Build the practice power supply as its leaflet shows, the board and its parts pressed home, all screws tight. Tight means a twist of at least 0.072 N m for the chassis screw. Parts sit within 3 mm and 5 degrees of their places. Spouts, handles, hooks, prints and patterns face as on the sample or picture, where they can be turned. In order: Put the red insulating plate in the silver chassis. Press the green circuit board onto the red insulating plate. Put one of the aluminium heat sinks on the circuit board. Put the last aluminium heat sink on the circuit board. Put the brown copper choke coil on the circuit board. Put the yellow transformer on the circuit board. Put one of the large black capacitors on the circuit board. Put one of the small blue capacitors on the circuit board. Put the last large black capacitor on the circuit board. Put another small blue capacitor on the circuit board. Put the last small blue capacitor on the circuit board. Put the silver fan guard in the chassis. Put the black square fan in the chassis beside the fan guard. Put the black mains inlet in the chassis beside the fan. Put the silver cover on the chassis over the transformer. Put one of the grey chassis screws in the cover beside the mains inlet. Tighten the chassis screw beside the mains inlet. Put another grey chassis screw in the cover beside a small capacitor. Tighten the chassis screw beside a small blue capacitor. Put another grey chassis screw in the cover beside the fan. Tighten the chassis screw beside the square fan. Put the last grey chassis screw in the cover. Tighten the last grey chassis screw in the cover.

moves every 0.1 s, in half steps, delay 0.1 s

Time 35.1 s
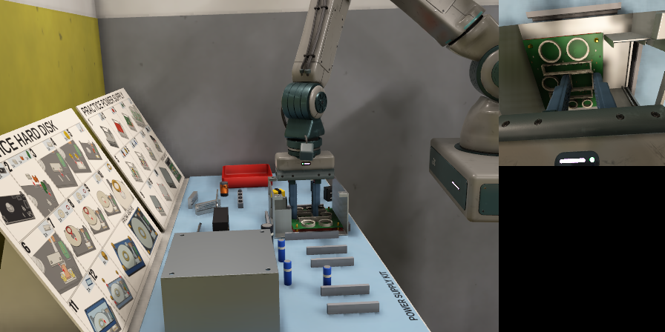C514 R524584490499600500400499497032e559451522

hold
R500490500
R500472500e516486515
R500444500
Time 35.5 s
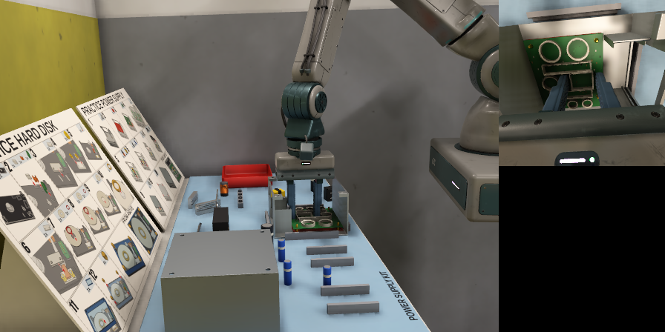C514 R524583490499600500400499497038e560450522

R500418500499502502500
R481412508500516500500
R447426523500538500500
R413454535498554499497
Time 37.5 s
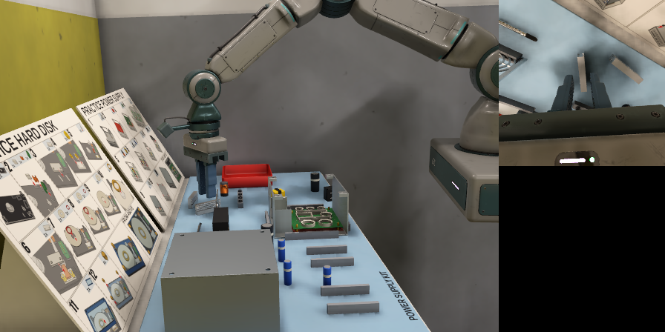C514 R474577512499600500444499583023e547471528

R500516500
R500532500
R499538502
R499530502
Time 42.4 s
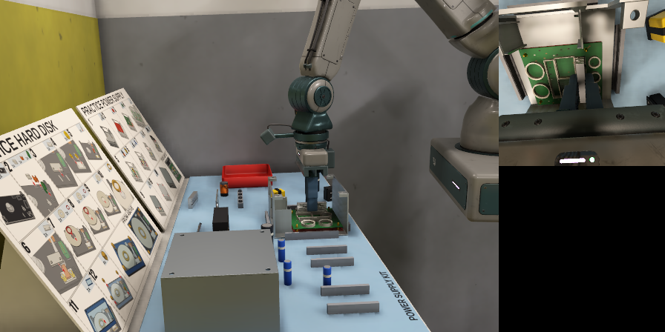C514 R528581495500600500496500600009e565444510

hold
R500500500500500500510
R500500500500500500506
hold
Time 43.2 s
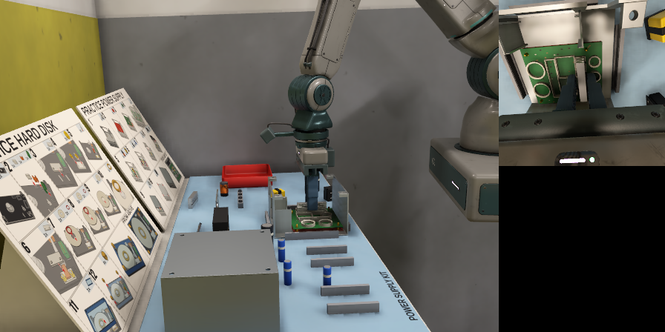C514 R528580495500600500496500600015e566444511

R489424504500482500500
R465422516500466500500
R436440532500448500500
R409468544498436499503
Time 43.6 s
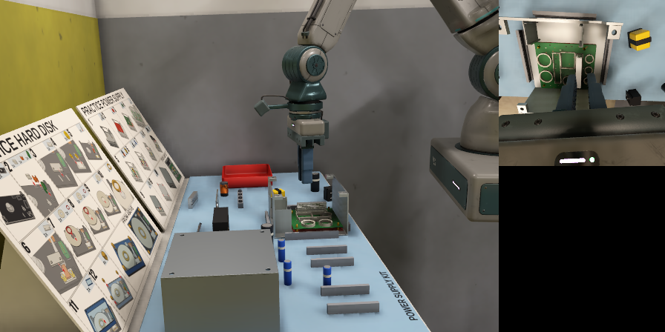C514 R524565497499600501479499598015e574437515

R394490550498432499500
R390504552500434500500
R387510553500440500500
R387514553500444500500
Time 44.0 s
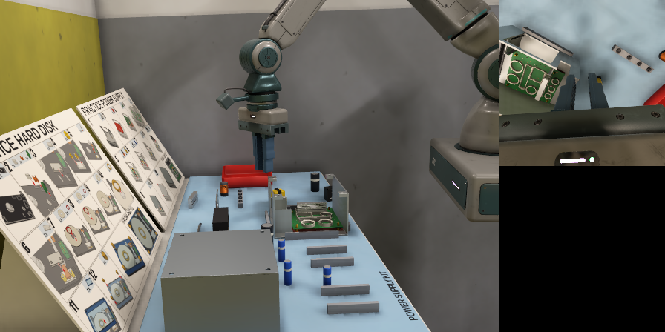C514 R502563508500600500437500578018e567445527

R387516553502444501500
R390518552500442503504
R390522550500440503500
R401530545500442503500
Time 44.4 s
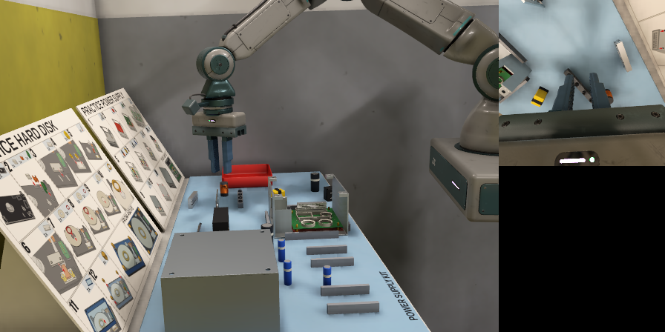C514 R479566520500600500411500546022e555461535

R419540537500448503500
R447544523502460501500
R473540509500476500500
R490528500499488502503
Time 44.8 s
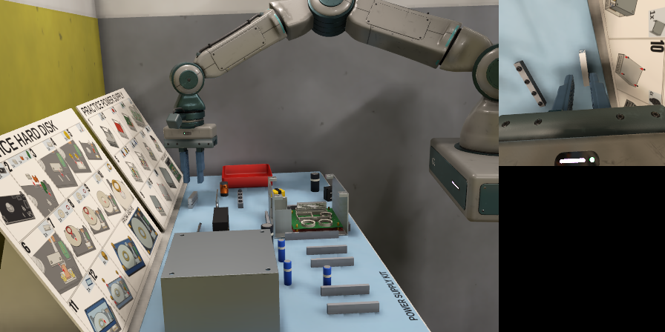C514 R464575527500600501401500515022e545480538

R498514499
R501504498502500501500
R501500498
hold
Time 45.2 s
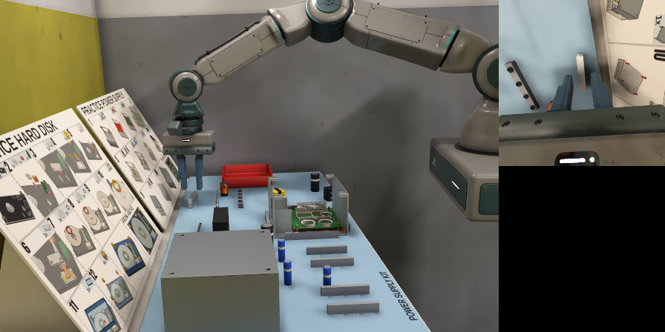C514 R464577527500600501401500512025e544483538

hold
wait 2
R500516500
R500532500
R500538500e495524506
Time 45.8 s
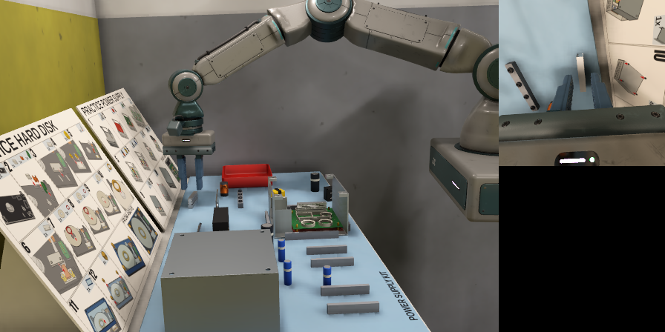C514 R464578527500600501401500512025e544483538

R500530500499500502500
R502516501
R500506500
hold
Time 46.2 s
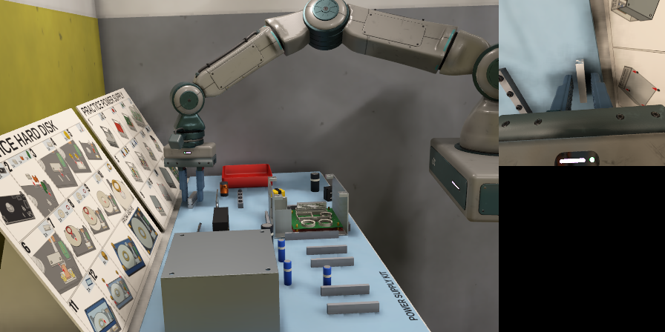C514 R464585527499600500401499512025e543487539

R500500500500500500475
hold
hold
hold
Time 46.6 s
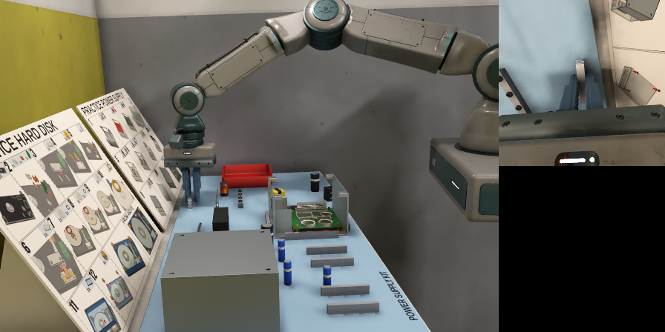C514 R464585527499600500401499512009e543487539

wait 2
R501478498500504500500
R509454494500510500500
R536436479500526500500
R565434461500542497500
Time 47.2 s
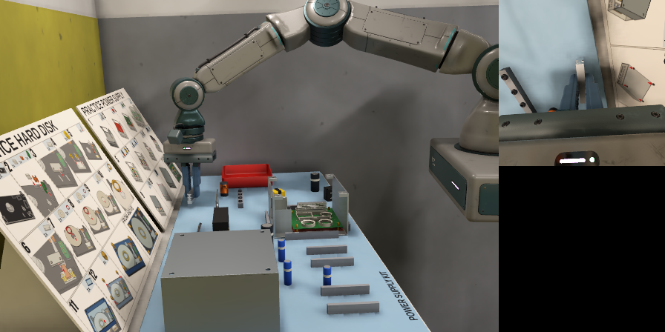C514 R465580527499600500401499515009e544484539

R589440445500552497500
R602450434500556500500
R610458430500554500500
R612460429500552497500
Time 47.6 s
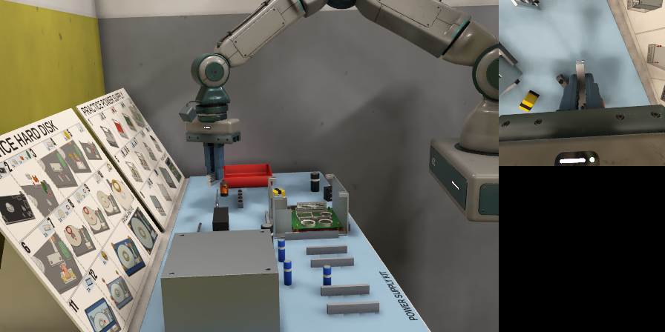C514 R481568516499600501412499548009e554462535

R610462430500552497500
R612464429498554499500e565424454
R614470429498558499500
R612482429498562499500
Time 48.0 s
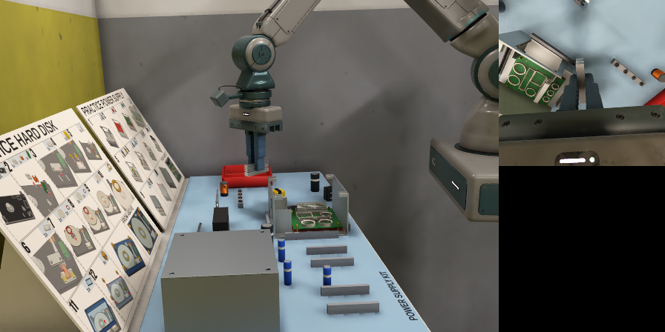C514 R504560501499600500436499577009e567444525

R604516433500568497500
R589548442501572498500
R558576463500558500500
R526586482500540500500
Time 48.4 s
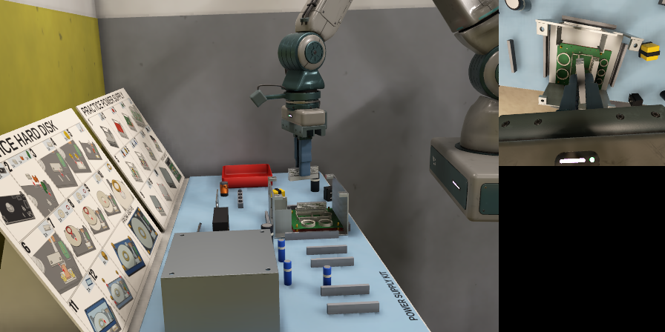C514 R525563487500600500479499598009e575436512

R508574496498520499500
R500550500
R502524501
hold
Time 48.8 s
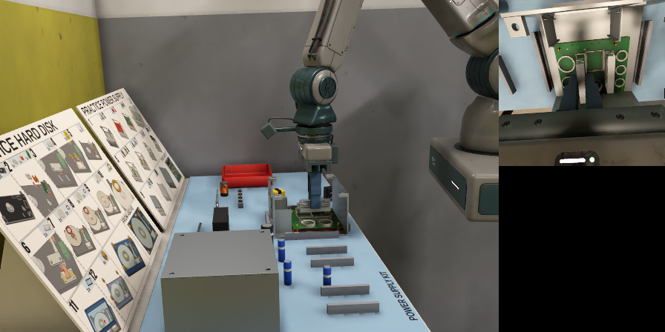C514 R529577485500600500497500600009e567442506

R500500500
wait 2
R500502500
R500506500
R500510500
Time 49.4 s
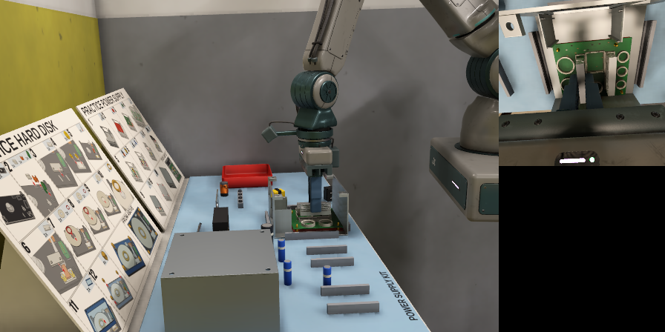C514 R529579485500600500497500600009e566443506

R500512500
R500514500
R500516500
R500520500
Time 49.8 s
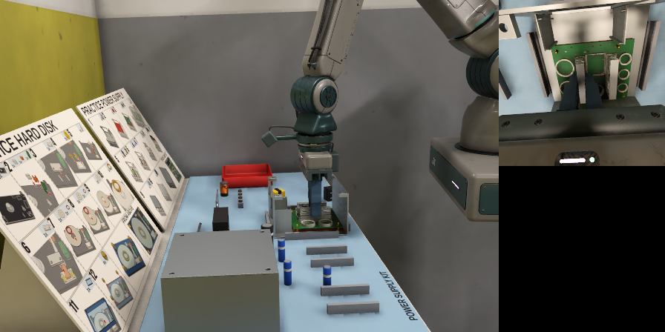C514 R528581485500600500497500600009e565444505

R500524500
hold
hold
R502512501
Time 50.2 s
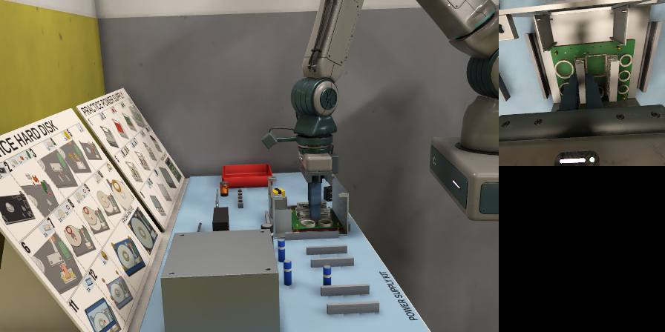C514 R528582485499600500497500600009e564445504

R502502501
R502500501
hold
hold
R500500500501502498510
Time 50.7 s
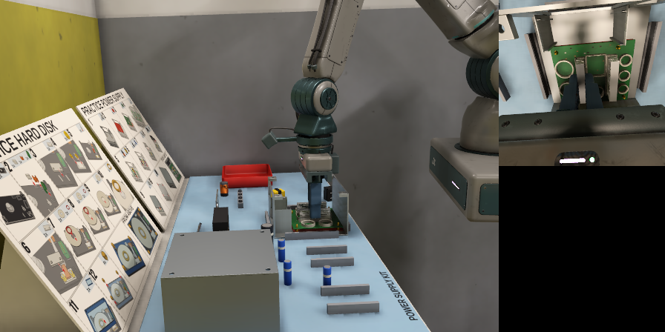C514 R528582485499600500497500600009e565445504

R500500500501500498506
R500500500500500500500
hold
R500488500
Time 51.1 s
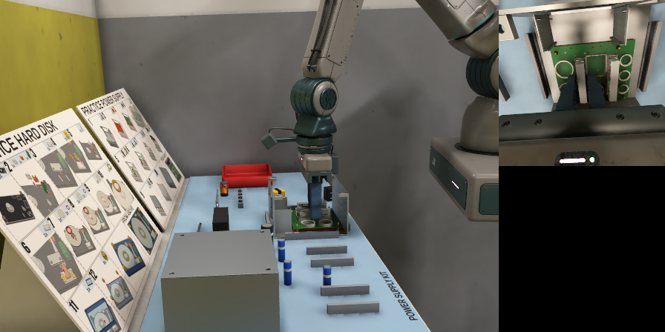C514 R528582485500600500497500600015e564445504

R501470498
R498446503
R490422513
R471422535
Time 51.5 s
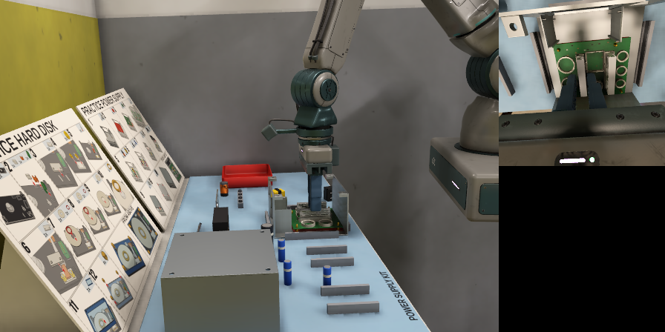C514 R528576485500600500497500600015e568441506

R447442563
R428470586500500500505
R420488595e477524560
R419496597500500500505
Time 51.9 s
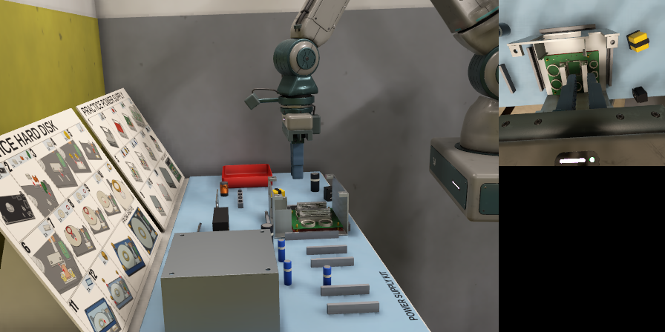C514 R519563497499600500497500600017e573437515

R419500597
R419502597500500500503
R419502597
R419506597
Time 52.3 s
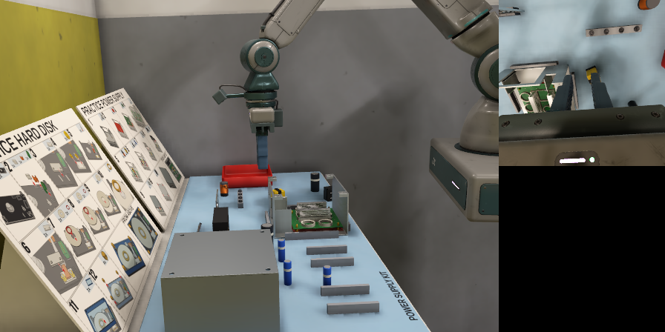C514 R502563517500600500497500600025e567445527

R420512595
R429526584502500501506
R442542567
R463550542
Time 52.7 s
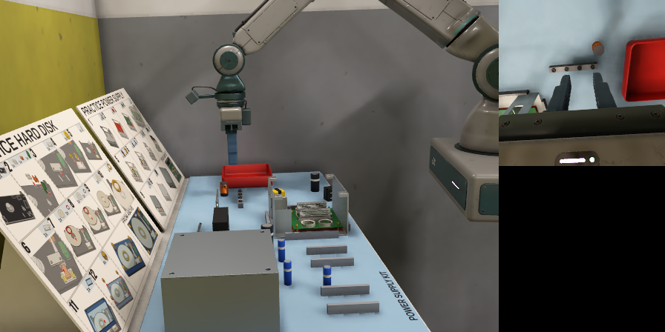C514 R486565537500600500497500600031e559456536

R483544520
R496530505
hold
R501504498500502500503
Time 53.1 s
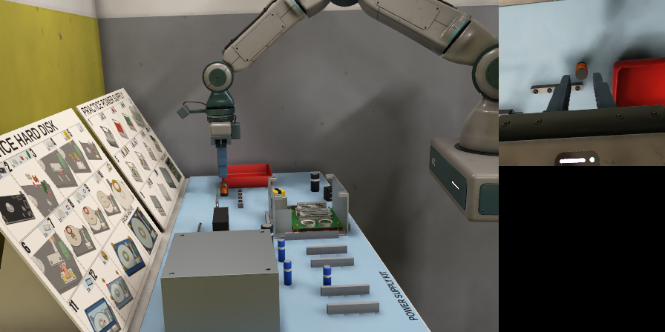C514 R481574543500600501497499600031e554465539

hold
hold
hold
R500498500
hold
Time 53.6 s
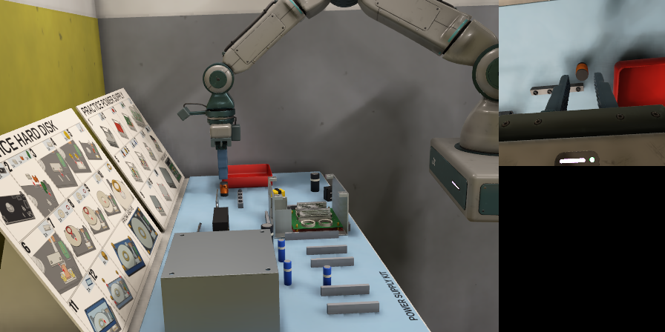C514 R482575542500600501498499600034e553465539

hold
hold
R498514499500498500500
R497526500
R499530502
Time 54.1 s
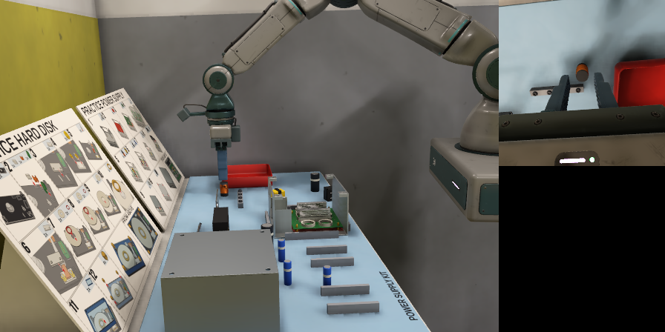C514 R481576542500600501497499600034e553465539

R500522500
R501512498
R500506500
hold
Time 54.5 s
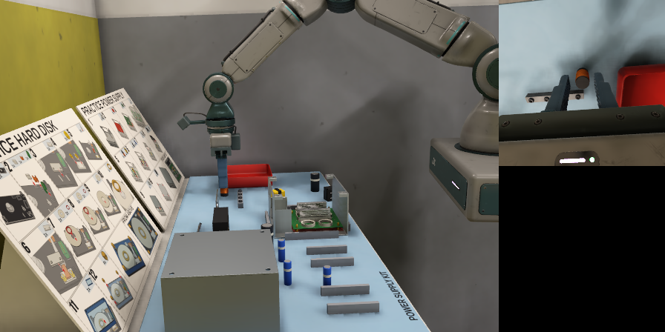C514 R481580542500600501497499600034e551468539

R502500501499500502466
hold
R500498500500500500500
hold
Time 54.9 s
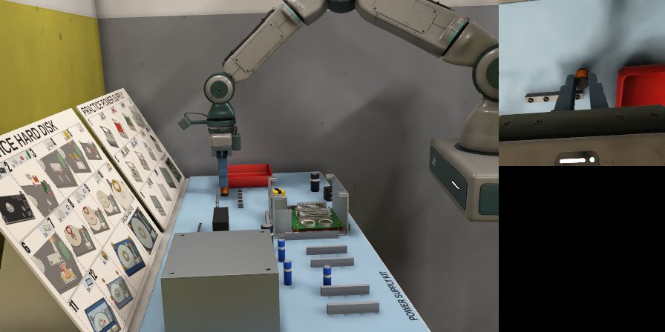C514 R481581543499600500497500600018e552468540

hold
hold
R503480500
R508458493
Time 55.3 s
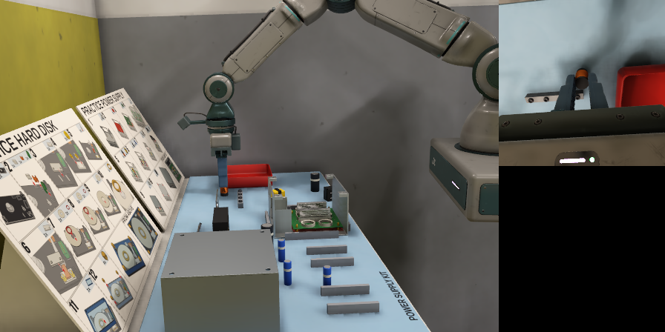C514 R481580542500600500497500600017e552468539

R530442470
R555444447
R577456425
R590468415e551430463
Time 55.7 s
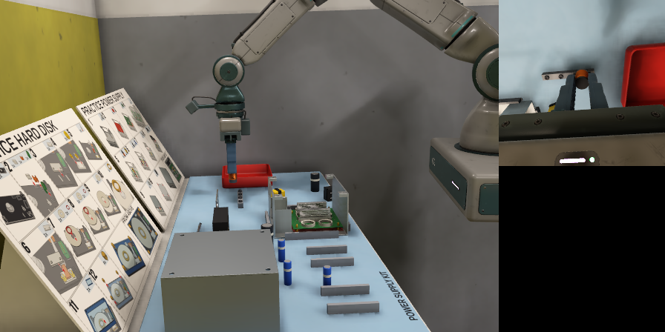C514 R489569535499600501497499600017e557458536

R596478410
R598480411
R596482410
R596482410
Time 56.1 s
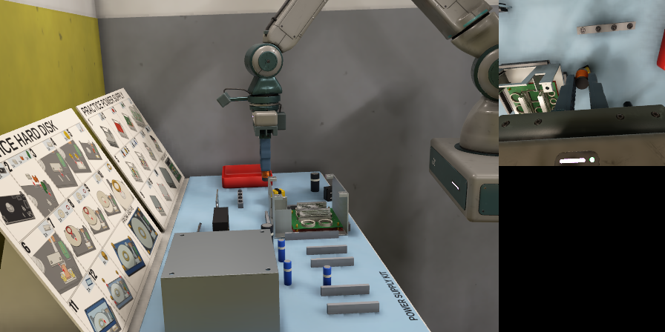C514 R508565516499600501497499600017e568444527

R596484410
R594488413
R582506422
R568524436
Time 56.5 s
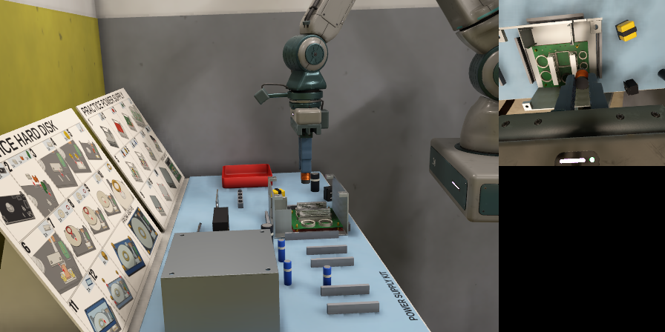C514 R528562497499600501497499600017e579434516

R539536462
R516534485
R502522497
hold
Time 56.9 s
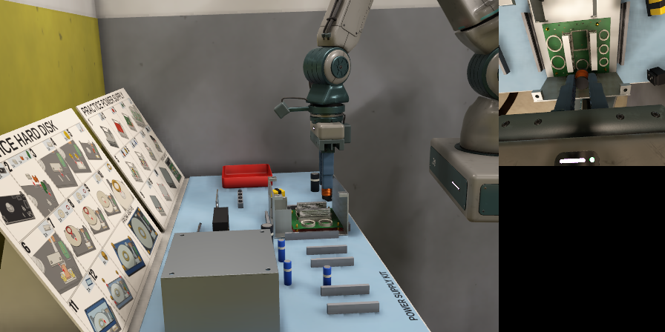C514 R535569490500600500497500600017e578434510

hold
hold
R499514502
R500526500
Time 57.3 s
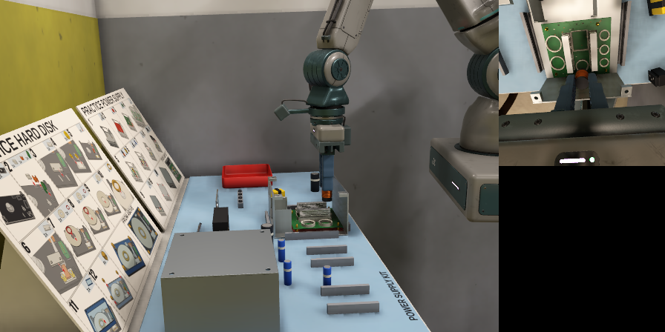C514 R535569490499600500497500600017e577435510

R500530500
R500524500
R502518501
R500514500
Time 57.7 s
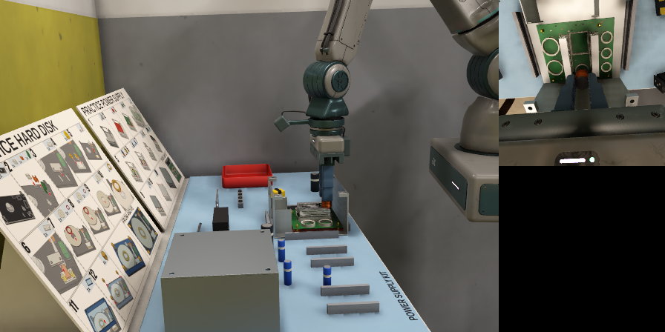C514 R535575490500600500497500600017e573438509

R499514502
R500518500
R502520501
R500520500
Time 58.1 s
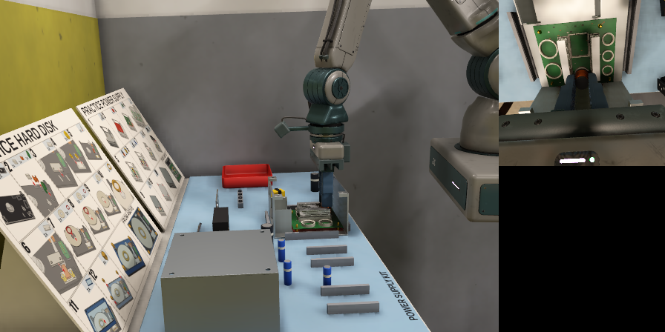C514 R535578490499600500497500600018e570440508

hold
hold
R501508498
R503498500
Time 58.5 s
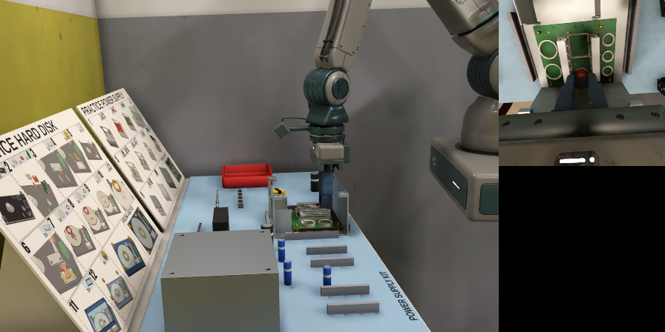C514 R535578490499600500497500600017e570440507

hold
R503496500
hold
hold
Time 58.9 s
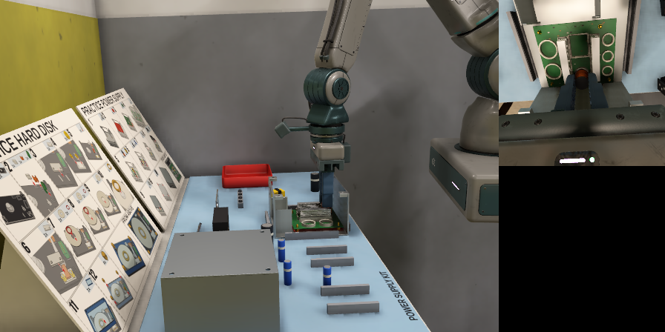C514 R535578490499600500497500600017e571440507

R500500500
hold
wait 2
R500500500500500500510
R500500500500500500507
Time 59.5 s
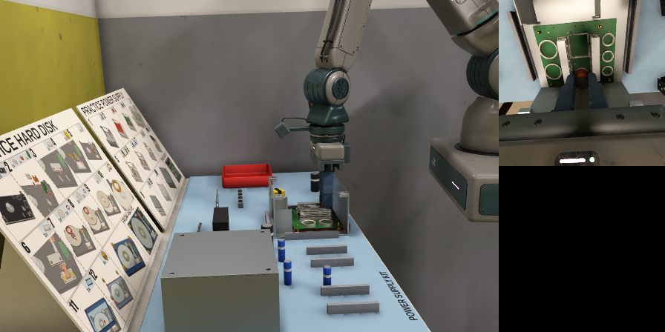C514 R535578490499600500497500600017e570440507

hold
hold
R500498500
R499482502
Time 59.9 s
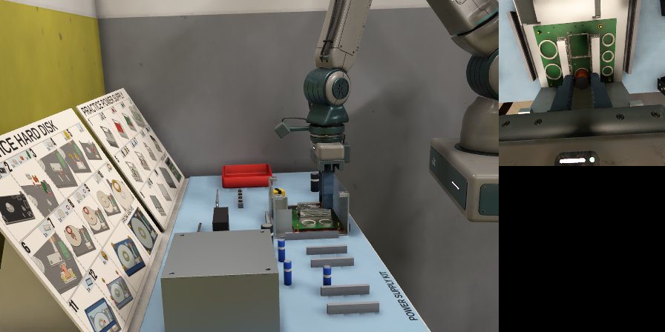C514 R535578490499600500497500600024e570440507

R495460506500496497500
R476454532500486497500
R451462565500478500504
R431476591500472500500
